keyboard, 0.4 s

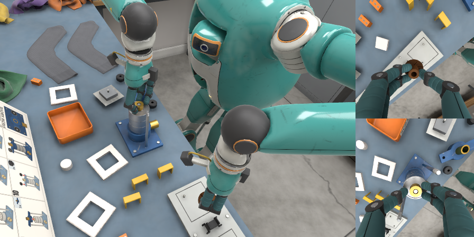R -46 487 470, 0 100 1, 38 -1 93, 26, tips 0 -22 145, 12 21 147, -12 21 147. L 135 507 230, 0 100 0, 30 0 95, 12, tips 0 15 145, 12 -14 145, -12 -13 145. Base. Camera 629, 9 75 66, 99 -12 0

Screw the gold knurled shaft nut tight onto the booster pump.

R> d1 q36 x8 thumb 0 3 0 index 0 -4 0 middle 0 -3 0 L> x12
